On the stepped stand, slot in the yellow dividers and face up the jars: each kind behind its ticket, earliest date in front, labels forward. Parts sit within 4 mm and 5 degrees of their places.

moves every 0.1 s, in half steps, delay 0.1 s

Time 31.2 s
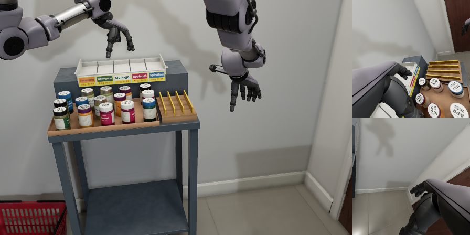C527 R557623518500600500559500581096t515488623i526605624m505606625r484606622l460602603e530526432 L446579543500600500441500419096t515512623i526395624m505394625r489460566l473462560e388545458

R500542502e502540502 L500542500e500542500
R500544500e500544500 L500542500e500542500
R500544500e500546500 L500544500e500544500
R500542500e496550494 L500542500e500542500
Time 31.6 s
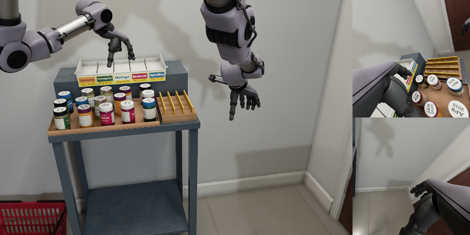C527 R557632518500600500559500581096t515488623i526605624m505606625r484606622l460602603e531534433 L446588544500600500441500419096t515512623i526395624m505394625r489460566l473462560e388554458

R500536500e489560486 L500538500e498542502
R500528500e483566479 L500528500e496538504
R500516500e489540486 L500512500e496522504
R500506500e496514496
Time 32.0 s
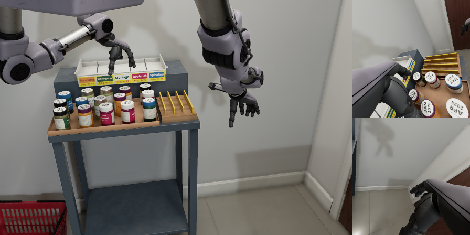C527 R557638518500600500559500581096t515488623i526605624m505606625r484606622l460602603e529546430 L446595543500600500441500419096t515512623i526395624m505394625r489460566l473462560e387562458

hold
hold
hold
L500502500
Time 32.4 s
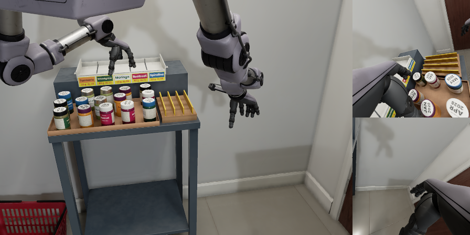C527 R557639518500600500559500581096t515488623i526605624m505606625r484606622l460602603e528548429 L446595544500600500441500419096t515512623i526395624m505394625r489460566l473462560e387563459

L508504502500504500500t500497501i500503501m500504500
R500500500 L518508501502506502500t500493501i499507501m500507500
L530512501502510502500t500490501i499510501m500510500
L538516500504512502500t500489500i499510500m500511500
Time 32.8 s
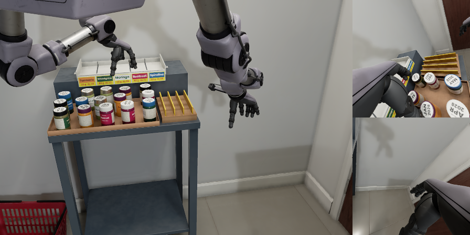C527 R557639518500600500559500581096t515488623i526605624m505606625r484606622l460602603e528548429 L449596544499600501439500421092t515507624i525400626m505399625r489460566l473462560e390564458

L542516502504514502500t500490500i499510500m500511500
L548518502504516502500t500490500i499510500m500511500
L552522504506518504500t500489500i499510500m500510500
L556524504506520504500t500489500i499510500m500511500
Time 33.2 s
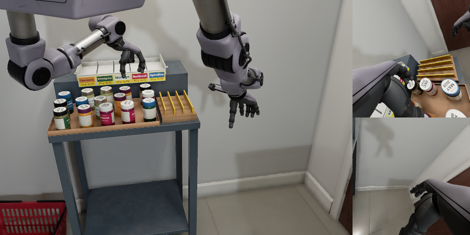C527 R557639518500600500559500581096t515488623i526605624m505606625r484606622l460602603e528548429 L457600544498600504431501428066t515494624i524414626m505413625r489460566l473462560e401567457

L560526504506520502500t500489500i499510500m500511500
L562526503506520502500t500490500i499511500m500511500
L562528503508522502500t500490500i499511500m500511500
L564528503508524502500t500491500i499511500m500511500
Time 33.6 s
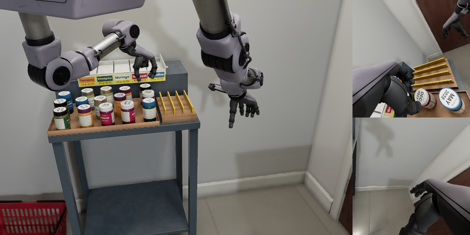C527 R557639518500600500559500581096t515488623i526605624m505606625r484606622l460602603e528548429 L470605545497600508421503439039t515481624i523427626m505427625r489460566l473462560e414568457

L564528503508522502500t500490500i499507500m500505500
L562530501508522502500t500495500i499506500m500505500
L564532501508522502500t500496500m500503500
L562530501508522502500i500503499m500502499
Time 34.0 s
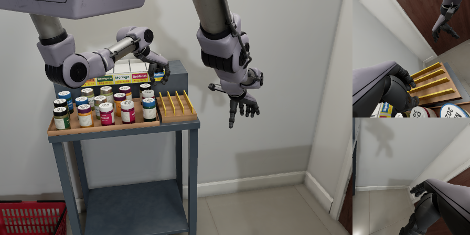C527 R557639518500600500559500581096t515488623i526605624m505606625r484606622l460602603e528548429 L483611546497599515412504453020t515471624i522437626m505436625r489460566l473462560e425567458

L562530503508522500500t501490497i500505498m500505498r500500498l500500498
L558530502508522500500t500498500i500499500m500501500r500500499l500500499
L554530500508520500500
L552528500508520500500r500500501l500500501
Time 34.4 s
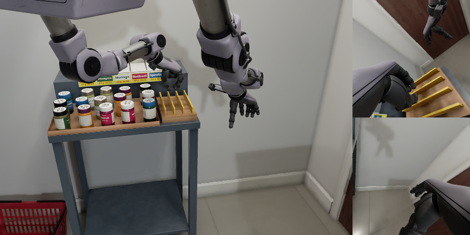C527 R557639518500600500559500581096t515488623i526605624m505606625r484606622l460602603e528548429 L496617547499598520406506467012t516466624i522439625m505439625r489460565l473462559e434565460

L548526500508518500500
L546524500506516500500
L540522500506514500500
L536520501506512500500
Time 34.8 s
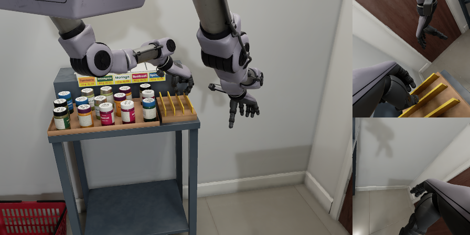C527 R557639518500600500559500581096t515488623i526605624m505606625r484606622l460602603e528548429 L506623547502597525402507480016t515469625i522437626m505438625r489460566l473462560e441562464

L528516499506510500500
L522512497504508500500
hold
L504502500
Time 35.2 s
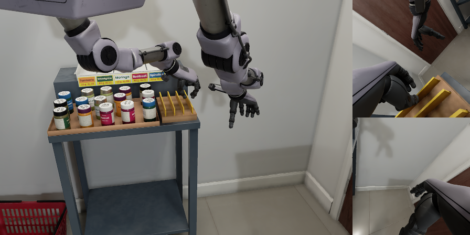C527 R557639518500600500559500581096t515488623i526605624m505606625r484606622l460602603e528548429 L511626547504596528401508487016t515469625i522437626m505438625r489460566l473462560e445560466

hold
hold
L500520502
L498542504t500497500i500503500m500501500
L498546502t500494500i499506500m500505500
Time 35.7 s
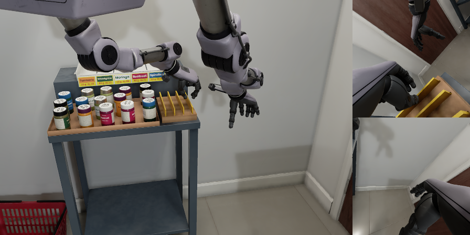C527 R557639518500600500559500581096t515488623i526605624m505606625r484606622l460602603e528548429 L512627547504596528401508487016t515469625i522437626m505438625r489460566l473462560e446559467

L500532500i499506500
L502516500t500495500i499507500m500505500
L500506500t500495500i499507500m500505500
Lt500495500m500505500
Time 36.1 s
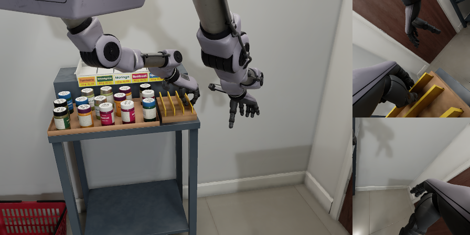C527 R557639518500600500559500581096t515488623i526605624m505606625r484606622l460602603e528548429 L511634548504596528401508487004t515463625i521444626m505443625r489460566l473462560e447558470

Lt500500499i500502499m500505500
Lt502484493i499511495m500507496r500500499l500500499
L498500500t504468484i498519491m500513491r500500497l500500497
L498488500t507456474i498522488m500516488
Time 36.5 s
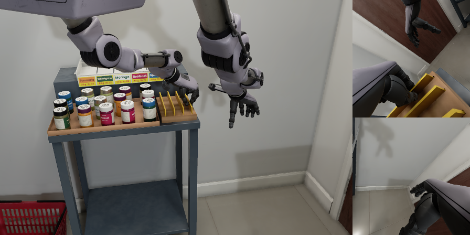C527 R557639518500600500559500581096t515488623i526605624m505606625r484606622l460602603e528548429 L511634548504596528401508487000t515463625i521448626m505448625r489460566l473462560e447558470

L500472500m500515490r500500497l500500497
L502452500t507459476i498523488m500517490r500500497l500500498
L500438502i498524488l500500498
L494424504500502500500m500518489r500500497l500500498
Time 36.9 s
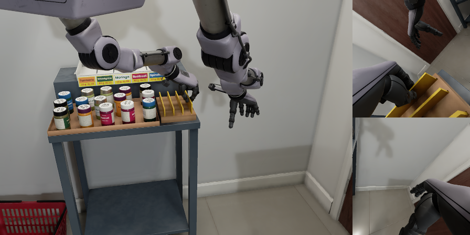C527 R557639518500600500559500581096t515488623i526605624m505606625r484606622l460602603e528548429 L511629547504596528401508487000t514459624i521447626m505447624r489460562l473462556e446559468

L486416507
L477408513500502500500t507461477r500499497l500499498
L469412517500502500500
L463414528500502500500
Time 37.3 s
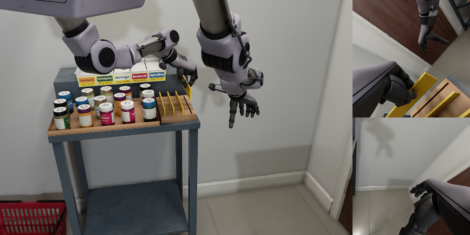C527 R557639518500600500559500581096t515488623i526605624m505606625r484606622l460602603e528548429 L509613549504596528401508488000t514459624i521447626m505447625r489460559l473462554e444561465

L458426538t508461477r500499498l500499498
L450436554500502500500
L443446566
L437462573
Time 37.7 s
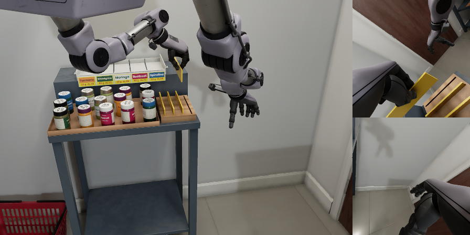C527 R557639518500600500559500581096t515488623i526605624m505606625r484606622l460602603e528548429 L500597556505596529401508489000t515459624i521447626m505447625r488458556l472461551e438561471

L433472579
L429486583
L427494587500498500500
L427502585
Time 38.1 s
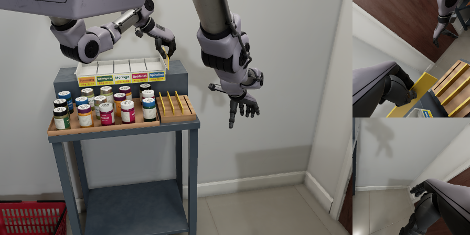C527 R557639518500600500559500581096t515488623i526605624m505606625r484606622l460602603e528548429 L487591572505596528401508489000t515459624i521447626m505447625r488458556l472461551e427556486

L429508581500498500500
L435510575500498500500
L443512566500498500500
L454512554
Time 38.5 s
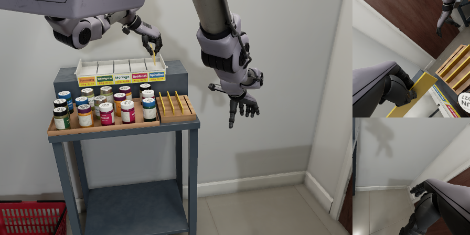C527 R557639518500600500559500581096t515488623i526605624m505606625r484606622l460602603e528548429 L472592588504596528401508488000t515459624i521447626m505447625r488458556l472461551e420548499

L464512542502498500500
L479506523
hold
L500500500i498525487r500499500l500499500
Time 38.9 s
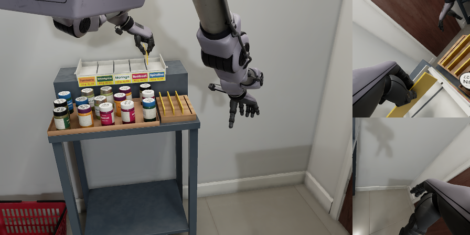C527 R557639518500600500559500581096t515488623i526605624m505606625r484606622l460602603e528548429 L464594597504596528401508487000t515459624i521447626m505447625r488458556l472461551e419542506

hold
L500504500
L502518500
L504532498502502500500
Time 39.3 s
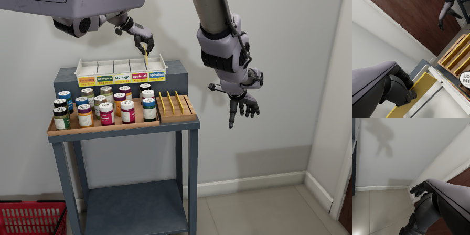C527 R557639518500600500559500581096t515488623i526605624m505606625r484606622l460602603e528548429 L464595597504596529401508487000t515459624i521447626m505447625r488457556l472460551e419542506

L504528498
L502516500
L500508502
L500510500
